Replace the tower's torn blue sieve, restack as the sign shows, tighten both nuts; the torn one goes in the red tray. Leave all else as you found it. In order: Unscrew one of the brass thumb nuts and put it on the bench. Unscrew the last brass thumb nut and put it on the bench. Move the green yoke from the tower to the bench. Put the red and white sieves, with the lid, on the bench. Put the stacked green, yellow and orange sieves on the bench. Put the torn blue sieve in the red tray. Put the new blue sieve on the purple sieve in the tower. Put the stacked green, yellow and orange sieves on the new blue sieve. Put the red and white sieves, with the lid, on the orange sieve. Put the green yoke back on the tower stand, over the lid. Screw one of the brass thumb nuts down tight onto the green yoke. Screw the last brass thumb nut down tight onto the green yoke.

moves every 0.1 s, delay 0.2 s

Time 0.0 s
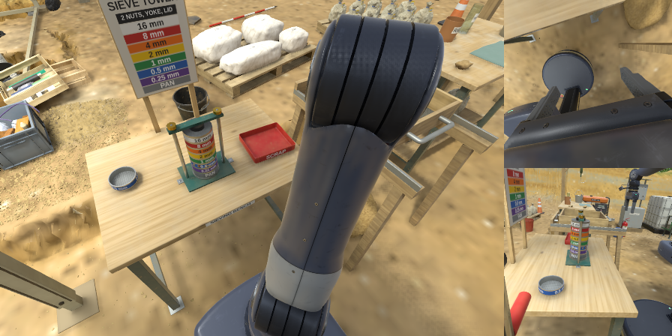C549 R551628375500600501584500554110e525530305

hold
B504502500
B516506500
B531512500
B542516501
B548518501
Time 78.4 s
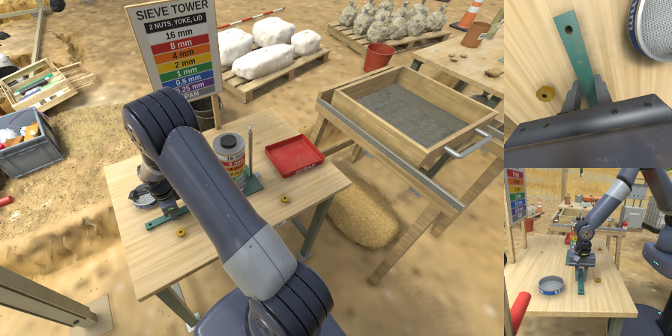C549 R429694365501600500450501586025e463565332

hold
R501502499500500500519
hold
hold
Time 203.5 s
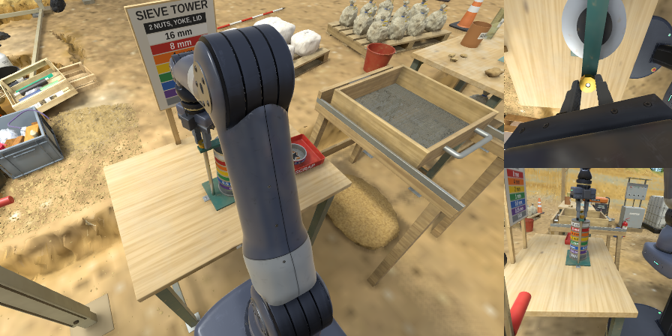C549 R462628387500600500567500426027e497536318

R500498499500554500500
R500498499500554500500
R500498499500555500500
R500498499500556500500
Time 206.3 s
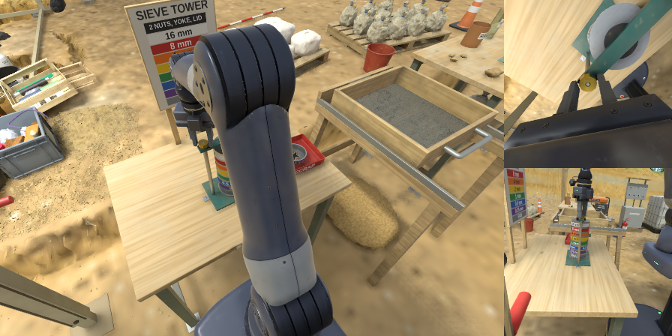C549 R462628387500600500599500516035e497536318

R500500499500449500500
R500500500500450500500
R501499500500449500500
R501499499500449501500
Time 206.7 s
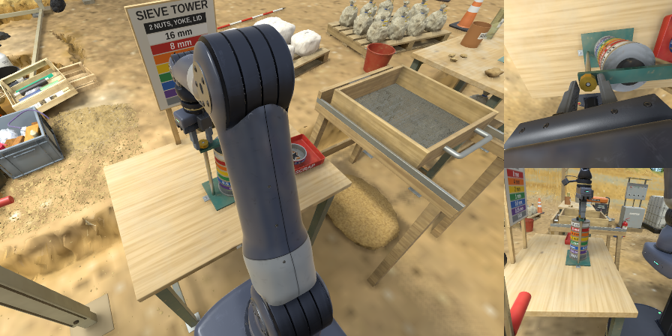C549 R462628387500600500561500580035e497536318

R501499499500449501500
R501500500500449500500
R501500500500449500500
R500499499500453500465
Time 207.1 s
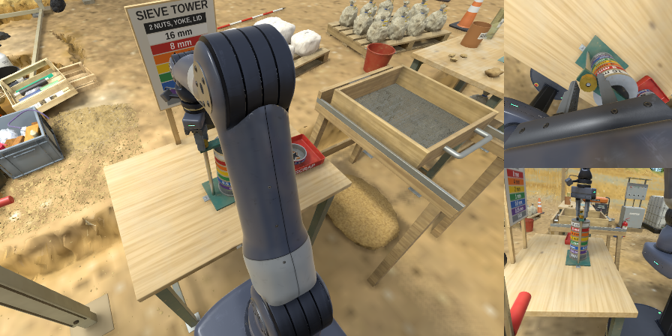C549 R462628387500600500489500599035e497536318

R501499499500477500500
R501499499500504500500
R501500500500527500500
R501500500500542500500
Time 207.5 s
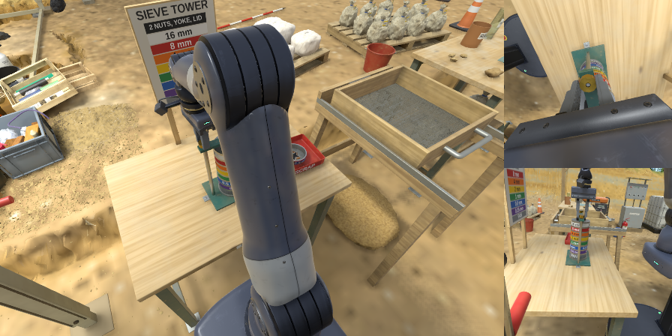C549 R462628387500600500444500583027e497536317

R501500500500549500500
R501499499500549500500
R501499499500551500500
R501499499500549499500
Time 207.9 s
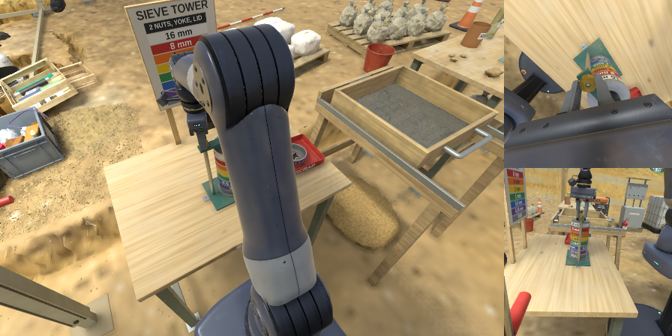C549 R462628387500600500503500600027e497536318

R501499499500550499500
R501499499500550500500
R501499499501551500500
R501499499501549500500
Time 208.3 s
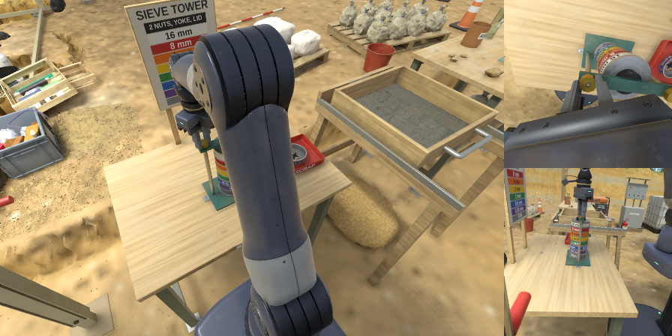C549 R462628387500600500571500571027e497536318

R501499499500549500500
R501499499500550499500
R500499499500549499500
R500499499500551500500
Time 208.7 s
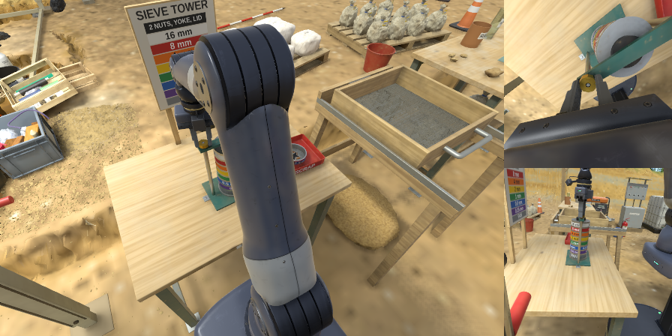C549 R462628387500600500600500504027e497536318

R500499499500549500500
R500499499500550499500
R500499499500551499500
R500499499500549499500
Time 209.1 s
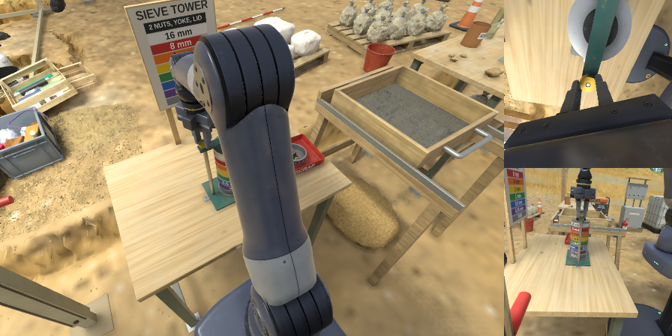C549 R462628387500600500576500434027e497536318

R500499499500541500500
R500499499500531500500
R500499499500524500500
R500499499500520500500
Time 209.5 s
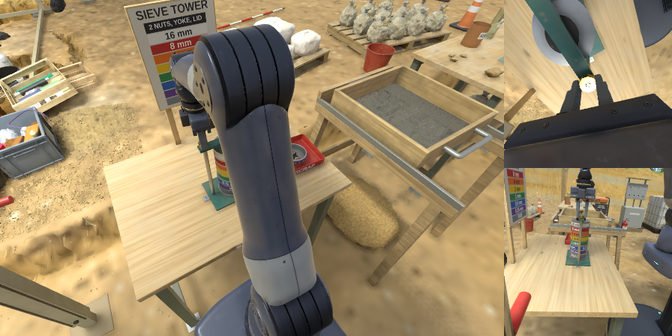C549 R462628387500600500519500402027e497536318

R500499499500517500500
R500499499500515500500
R500499499500513500500
R500499499500511500500
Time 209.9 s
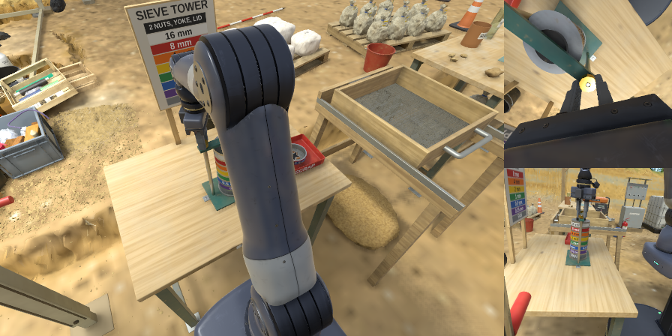C549 R462628387500600500492500400027e497536318

R500499499500507500500
R500499499500504500500
hold
hold
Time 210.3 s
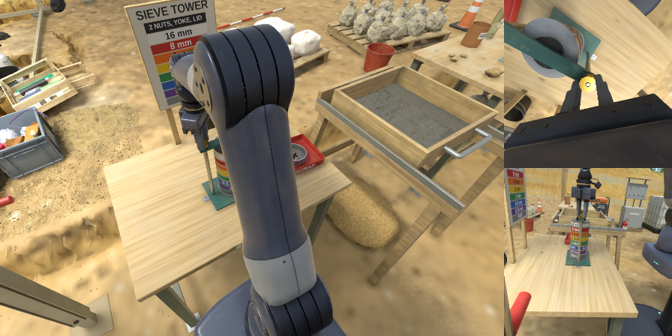C549 R462628387500600500481500402027e497536318

R500499499500502500519
hold
hold
hold
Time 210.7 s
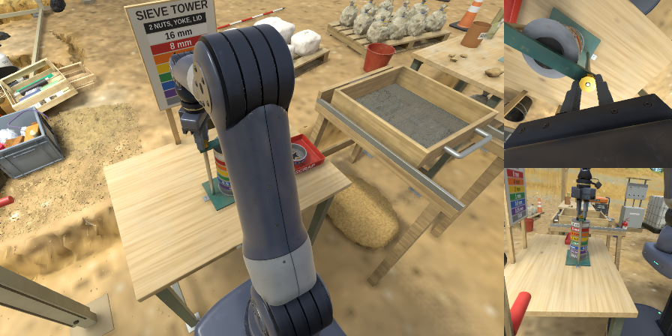C549 R462628387500600500480500402036e497536318

hold
hold
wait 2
R505486502500501500500
R511474506500502500500
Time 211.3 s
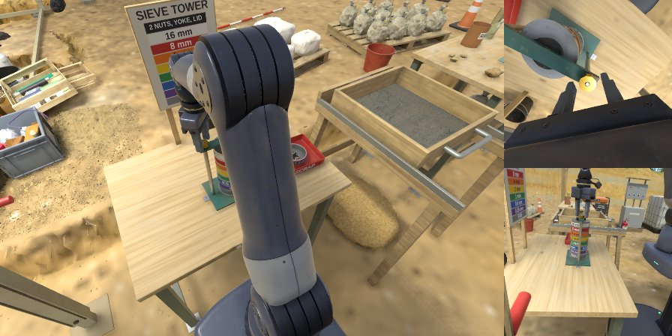C549 R462628387500600500479500402046e497536318

R523475512500503500500
R534485519500504500500
R542494523500504500500
R543502523500504500500
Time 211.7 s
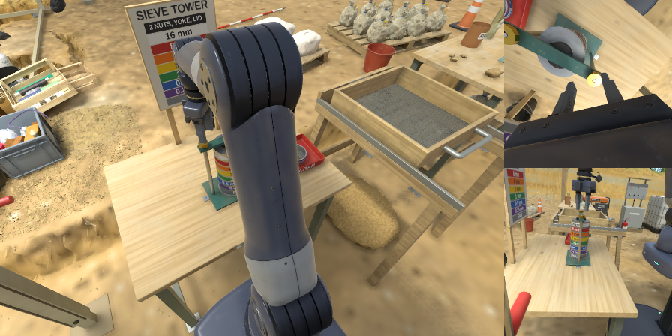C549 R469620391500600500475500403046e501536318

R542505523500504500500
R540505523500503500504
R535504520501503499500
R526503514501503499500
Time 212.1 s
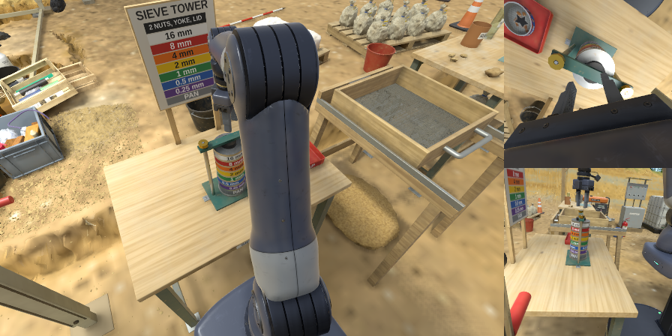C549 R487620402500600499470499405046e507538324

R514501506
hold
R500499499500500500500
hold
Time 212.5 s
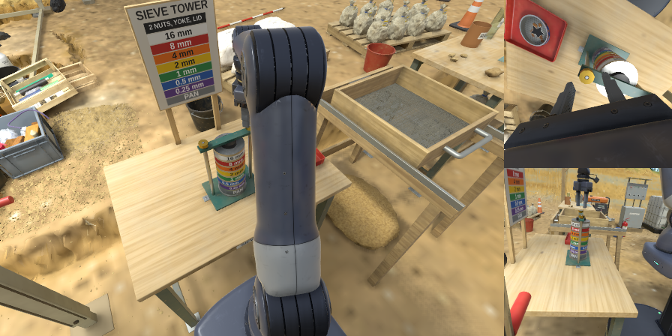C549 R496622407500600500467500406050e509540327

R500500500
hold
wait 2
R501508499500500500490
R501517500
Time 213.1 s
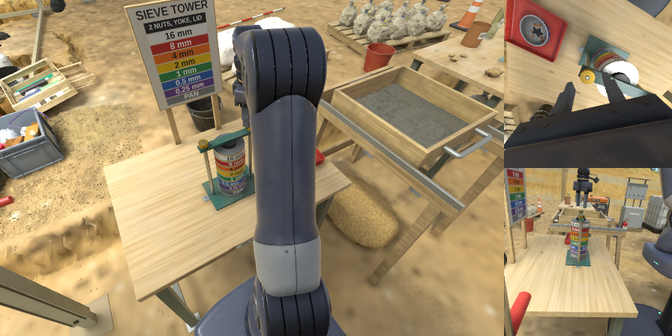C549 R496622408500600500467500406050e509540327

R501516500
R500511499
R500505499
hold
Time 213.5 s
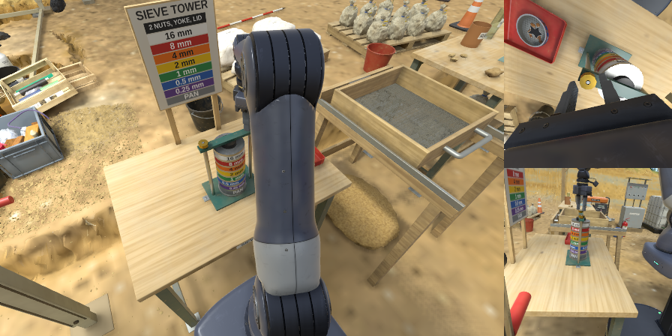C549 R496628408500600500467500406040e508541329

hold
R501499499500500500460
hold
hold
hold
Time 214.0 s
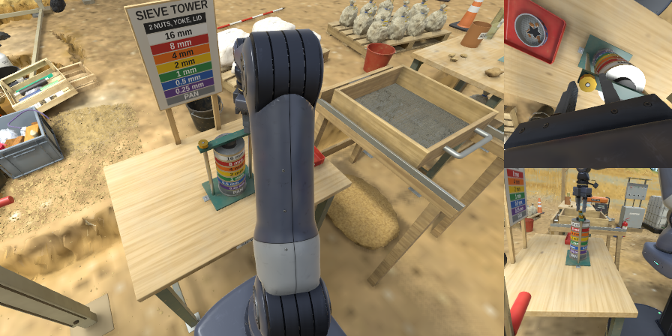C549 R496628408500600500467500406035e508541329

hold
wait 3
R500499499500507500500
R500499499500513500500
R500499499500514500500
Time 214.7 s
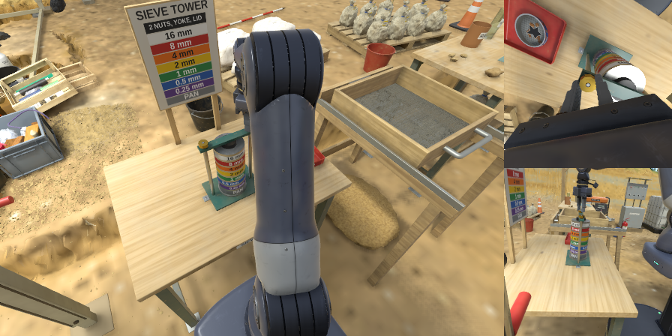C549 R496628408500600500466500406027e508541329

R500499499500512500500
hold
R500499499500504500500
hold
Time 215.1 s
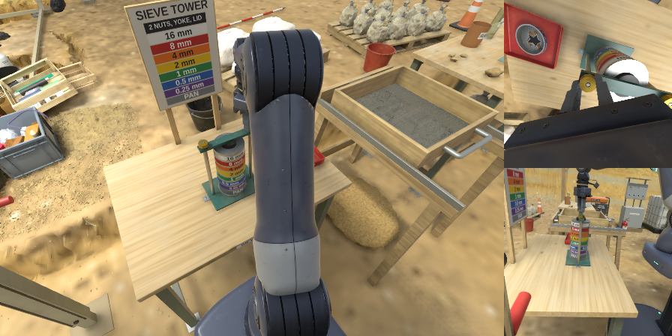C549 R496628408500600500452500412027e508541329

hold
R500499499500503500519
hold
hold
hold
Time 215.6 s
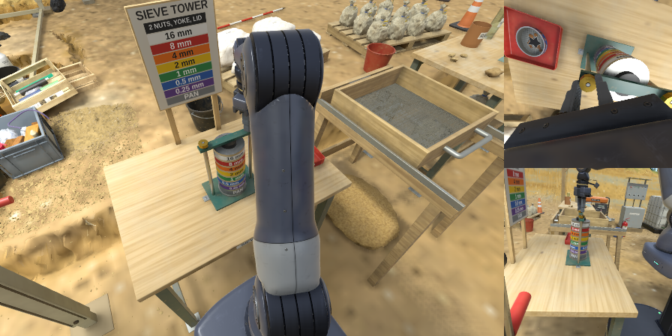C549 R496628408500600500450500413033e508541329

R501500500
hold
hold
hold
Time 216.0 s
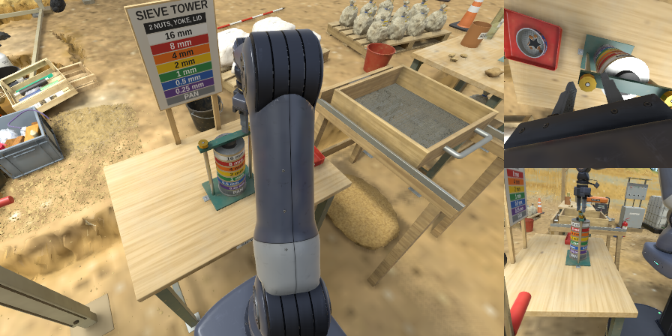C549 R496628408500600500449500414046e508541329

R500485498
R501471496500500500540
R502466486501499500540
R504470473500500500540
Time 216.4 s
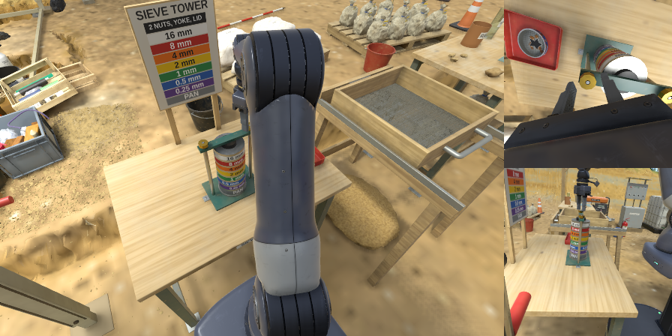C549 R496622407500600500449500414050e509540327

R505477463500500500540
R507485456500500500540
R507489454500500500534
R506489457
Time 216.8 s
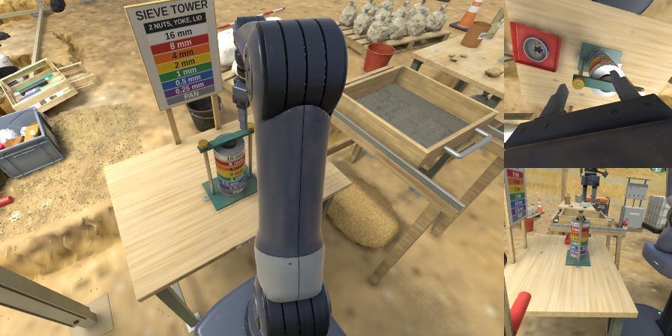C549 R499612392500600500449501414085e511532311

R505491464
R504494472499500500500
R503497486
R501499495
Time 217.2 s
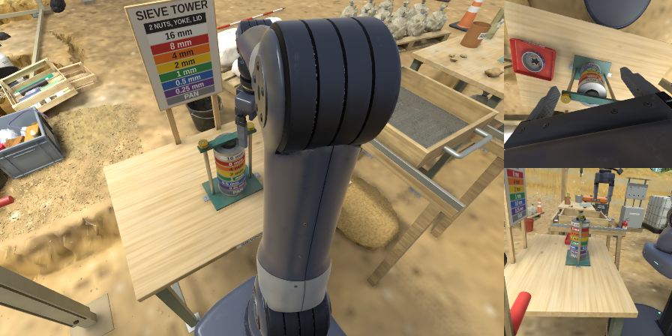C549 R501609377500600501449501414110e513527296

hold
hold
hold
hold
R500499501
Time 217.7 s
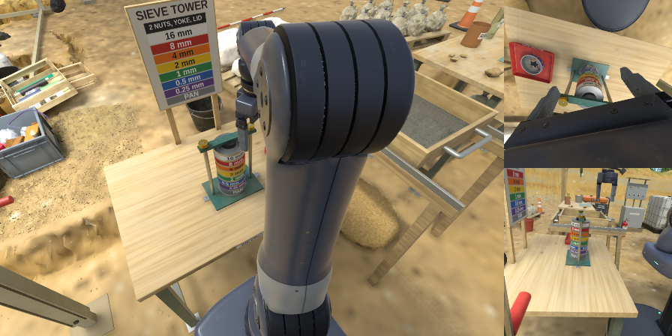C549 R501608376500600500449500414110e513527295

hold
hold
hold
hold
hold
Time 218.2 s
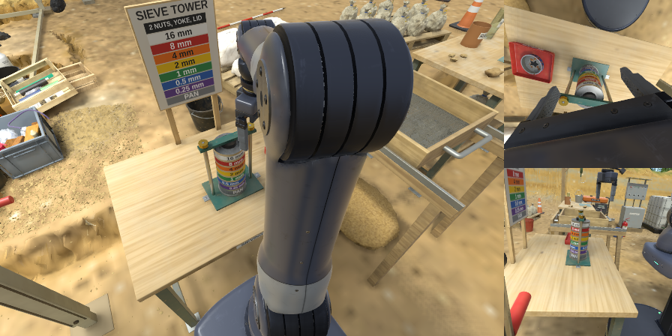C549 R501608376500600500449500414110e513527295

hold
hold
hold
hold
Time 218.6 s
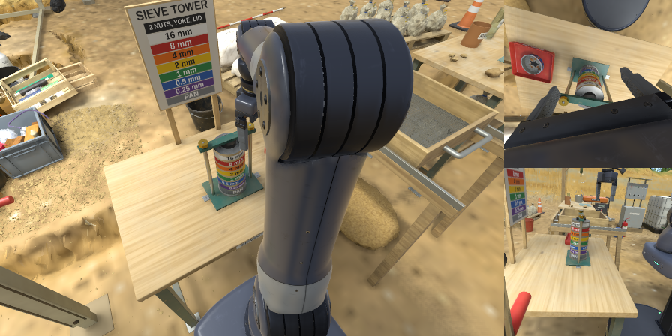C549 R501608376500600500449500414110e513527295

hold
hold
hold
hold
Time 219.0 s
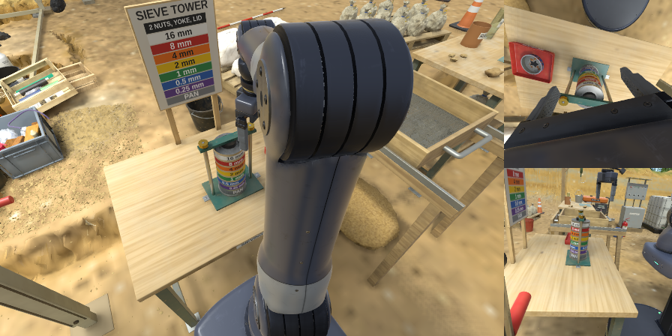C549 R501608376500600500449500414110e513527295

done
